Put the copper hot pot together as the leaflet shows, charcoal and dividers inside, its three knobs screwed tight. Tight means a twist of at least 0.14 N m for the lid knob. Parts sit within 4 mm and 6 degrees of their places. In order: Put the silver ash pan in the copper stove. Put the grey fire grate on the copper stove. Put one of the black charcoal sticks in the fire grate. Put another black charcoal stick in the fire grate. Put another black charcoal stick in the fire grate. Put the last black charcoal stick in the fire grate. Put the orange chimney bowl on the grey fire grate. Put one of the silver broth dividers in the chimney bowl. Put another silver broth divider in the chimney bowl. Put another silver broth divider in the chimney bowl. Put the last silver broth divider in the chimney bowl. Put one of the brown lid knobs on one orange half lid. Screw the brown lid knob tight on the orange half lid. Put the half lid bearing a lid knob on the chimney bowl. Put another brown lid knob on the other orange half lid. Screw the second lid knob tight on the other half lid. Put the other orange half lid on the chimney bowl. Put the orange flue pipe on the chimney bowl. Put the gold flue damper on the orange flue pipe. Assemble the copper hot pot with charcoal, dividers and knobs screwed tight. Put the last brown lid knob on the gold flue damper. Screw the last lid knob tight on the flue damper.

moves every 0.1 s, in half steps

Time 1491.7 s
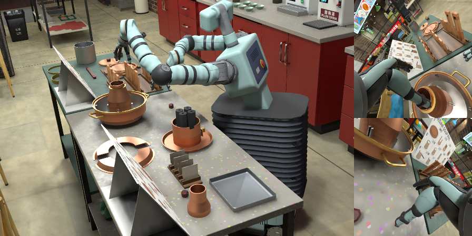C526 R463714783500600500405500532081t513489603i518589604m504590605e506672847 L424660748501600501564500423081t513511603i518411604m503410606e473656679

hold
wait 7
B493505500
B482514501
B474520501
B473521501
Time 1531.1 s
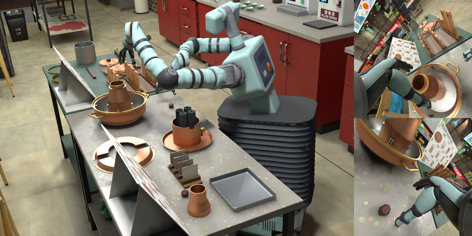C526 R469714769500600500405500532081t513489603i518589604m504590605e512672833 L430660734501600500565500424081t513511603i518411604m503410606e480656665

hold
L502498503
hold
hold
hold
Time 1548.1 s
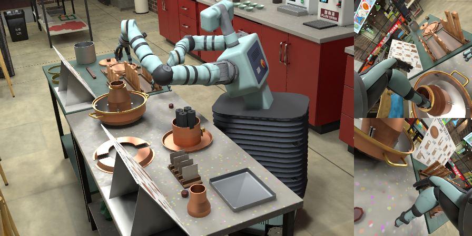C526 R464714782500600500405500532081t513489603i518589604m504590605e506672847 L425660747501600501565500424081t513511603i518411604m503410606e474656678

hold
hold
hold
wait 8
B494506500
B484515500
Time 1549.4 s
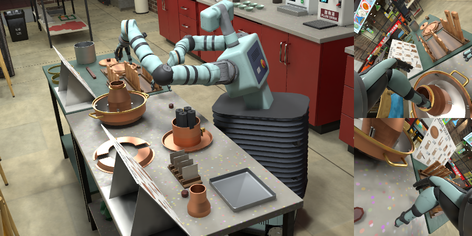C526 R464715782500600499405501532081t513489603i518589604m504590605e507672845 L425660747501600500565500424081t513511603i518411604m503410606e475656677

B477522500
B476522500
B484515500
hold
hold
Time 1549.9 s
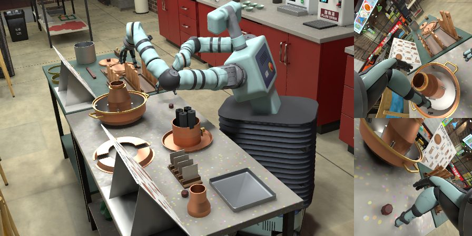C526 R470713767500600501405499532081t513489603i518589604m504590605e512673834 L432659732500600502565501424081t513511603i518411604m503410606e480656666

hold
hold
hold
hold
hold
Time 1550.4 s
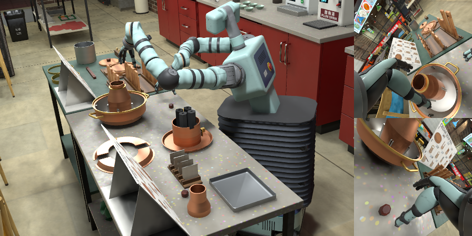C526 R470714769500600500405500532081t513489603i518589604m504590605e512672834 L431660733500600501565500424081t513511603i518411604m503410606e480656665

hold
hold
hold
hold
hold
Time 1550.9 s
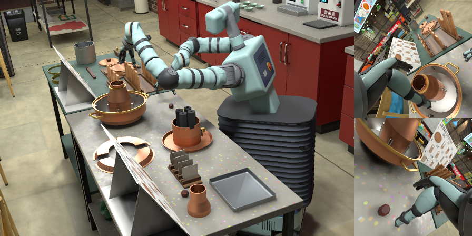C526 R469714769500600500405500532081t513489603i518589604m504590605e512672834 L430660734501600501565500424081t513511603i518411604m503410606e480656666

hold
B504496500
B512488500
B520479501
B522477501
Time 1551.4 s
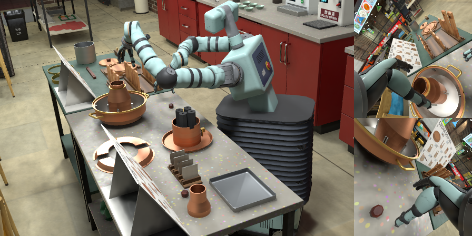C526 R467714775500600500405500532081t513489603i518589604m504590605e509673841 L428660740500600501565500424081t513511603i518411604m503410606e477656673

B517483501
B508492500
hold
hold
hold
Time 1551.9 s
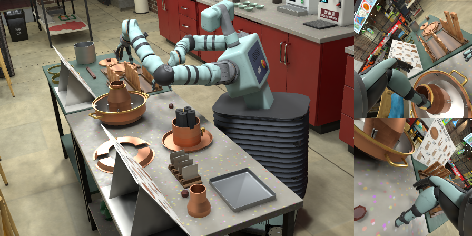C526 R465714781500600500405500532081t513489603i518589604m504590605e506672846 L426660746500600501565500424081t513511603i518411604m503410606e475656677

hold
hold
hold
hold
hold
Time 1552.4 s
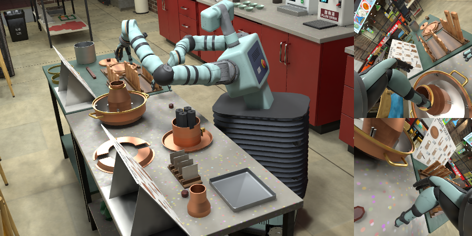C526 R464714782500600500405500532081t513489603i518589604m504590605e506672846 L425660746501600501565500424081t513511603i518411604m503410606e475656678

hold
hold
hold
hold
hold
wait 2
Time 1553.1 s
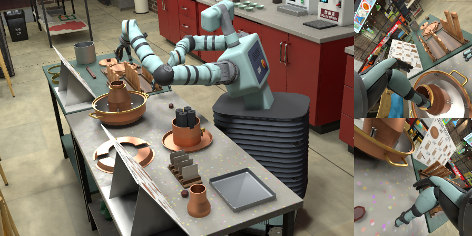C526 R464714782500600500405500532081t513489603i518589604m504590605e507672846 L425660746501600501565500424081t513511603i518411604m503410606e475656678

hold
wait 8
B494506500
B485516499
B478524498
B478524499
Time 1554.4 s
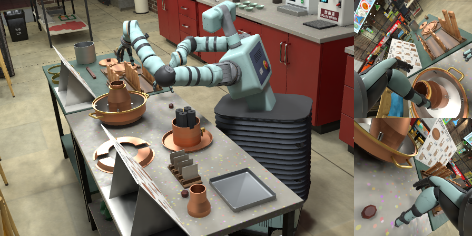C526 R467714775500600499405500532081t513489603i518589604m504590605e510672839 L428660740500600500565500424081t513511603i518411604m503410606e478656670

B484517500
hold
hold
hold
hold
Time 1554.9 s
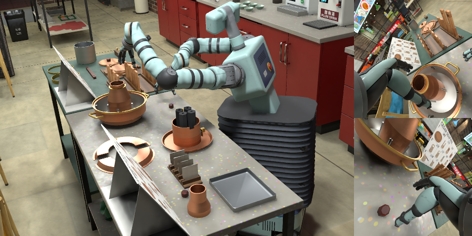C526 R469715770500600499405501532081t513489603i518589604m504590605e512673834 L430661735501600500565499424081t513511603i518411604m503410606e479656666

hold
hold
hold
hold
hold
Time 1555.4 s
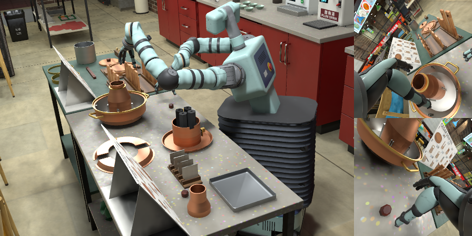C526 R469714769500600500405500532081t513489603i518589604m504590605e512672833 L430660734501600500565500424081t513511603i518411604m503410606e480656665

hold
hold
hold
hold
B505495500
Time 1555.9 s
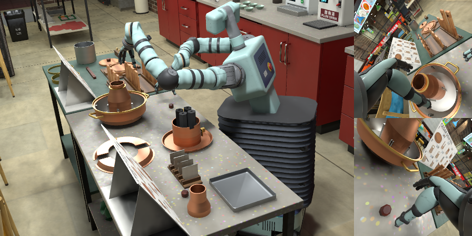C526 R469714769500600500405500532081t513489603i518589604m504590605e512672833 L430660733501600501565500424081t513511603i518411604m503410606e480656665

B514485500
B522478500
B523477500
B517483500
hold
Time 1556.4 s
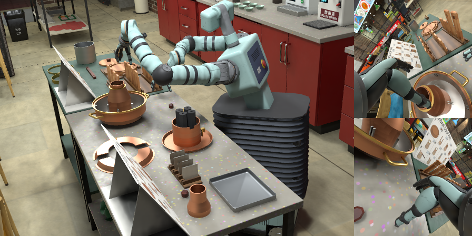C526 R464715782500600499405501532081t513489603i518589604m504590605e507673846 L425661747501600500565499424081t513511603i518411604m503410606e475656678

hold
hold
hold
hold
hold
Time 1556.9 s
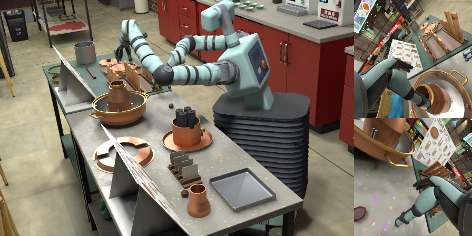C526 R464714781500600500405500532081t513489603i518589604m504590605e507672846 L425660746501600501565500424081t513511603i518411604m503410606e474656678

hold
hold
hold
hold
hold
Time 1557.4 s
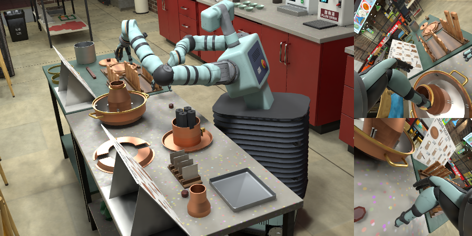C526 R464714781500600500405500532081t513489603i518589604m504590605e506672846 L425660746501600501565500424081t513511603i518411604m503410606e475656678

hold
hold
hold
hold
hold
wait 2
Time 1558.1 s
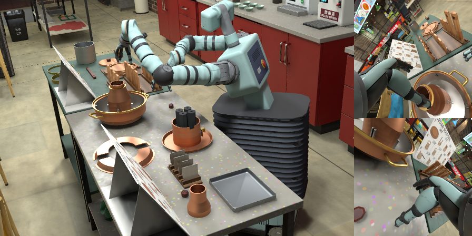C526 R464714781500600500405500532081t513489603i518589604m504590605e506672846 L425660746501600501565500424081t513511603i518411604m503410606e475656678

hold
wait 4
B499501500
B491508500
B481517499
B475522499
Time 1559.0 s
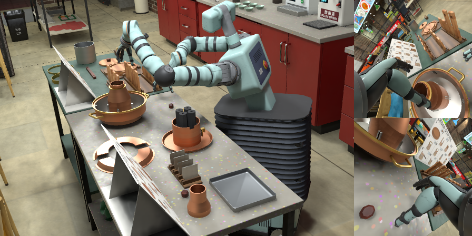C526 R467714776500600499405500532081t513489603i518589604m504590605e509672841 L428660741501600500564500424081t513511603i518411604m503410606e477656673

B477521500
B486513500
hold
hold
hold
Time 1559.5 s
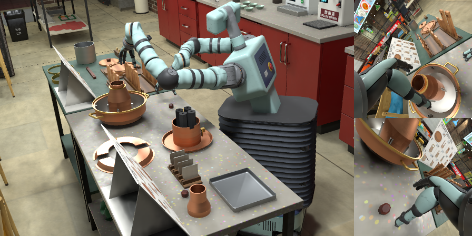C526 R470715770500600499405501532081t513489603i518589604m504590605e513673834 L430661735501600500564499424081t513511603i518411604m503410606e480656666

hold
hold
hold
hold
hold
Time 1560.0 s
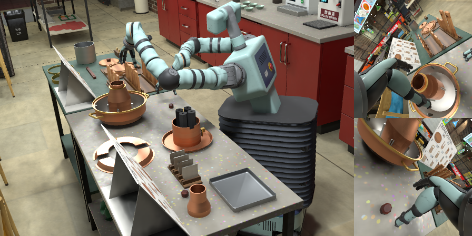C526 R470714769500600500405500532081t513489603i518589604m504590605e513672833 L431660733501600501565500424081t513511603i518411604m503410606e481656665

hold
hold
hold
hold
hold
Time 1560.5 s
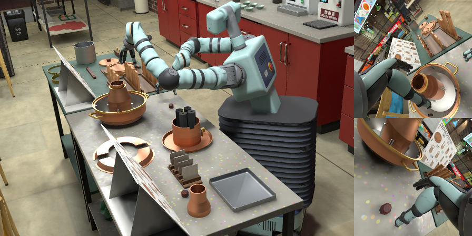C526 R470714769500600500405500532081t513489603i518589604m504590605e513672834 L431660734501600501565500424081t513511603i518411604m503410606e481656665

B503497500
B513489499
B524481499
B528478499
B525480499
